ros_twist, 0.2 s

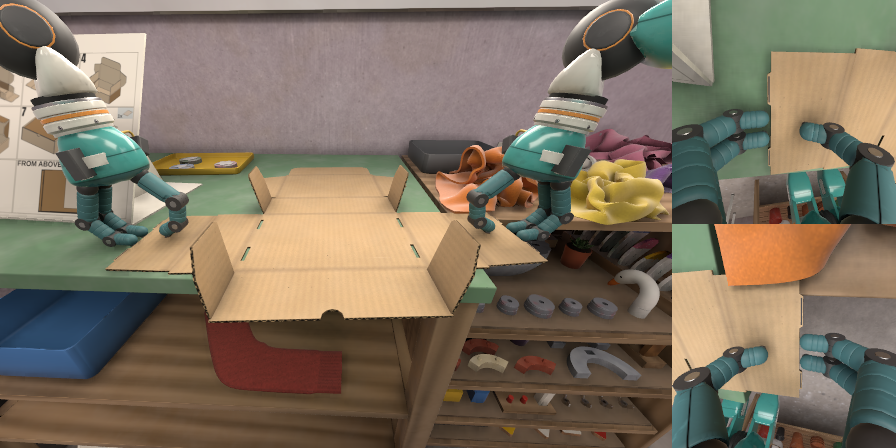R 511 -239 852, -3 19 -98, 2 -98 -19, 30, tips 0 -24 130, 12 23 131, -12 23 131. L 498 256 852, 0 -19 -98, 3 -98 19, 29, tips 0 24 130, 12 -22 129, -12 -22 129. Base. Head 0 29. Camera 197 0 1039, 88 0 -48, 0 -100 0

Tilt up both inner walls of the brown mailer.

right_twist: {linear: {x: -0.002, y: 0.040, z: 0.000}, angular: {x: 0.00, y: 0.00, z: 0.00}}
right_gripper: {position: 0.030}
right_thumb: {thumb_x: 0.000, thumb_y: 0.000, thumb_z: 0.000}
right_index: {index_x: 0.000, index_y: 0.000, index_z: 0.000}
right_middle: {middle_x: 0.000, middle_y: 0.000, middle_z: 0.000}
left_twist: {linear: {x: -0.001, y: -0.026, z: -0.001}, angular: {x: 0.00, y: 0.00, z: 0.00}}
left_gripper: {position: 0.030}
left_thumb: {thumb_x: 0.000, thumb_y: 0.000, thumb_z: 0.000}
left_index: {index_x: 0.000, index_y: 0.000, index_z: 0.000}
left_middle: {middle_x: 0.000, middle_y: 0.000, middle_z: 0.000}
cmd_vel: {linear: {x: 0.000, y: 0.000}, angular: {z: 0.00}}
head: {pan: 0.00, tilt: 0.00}
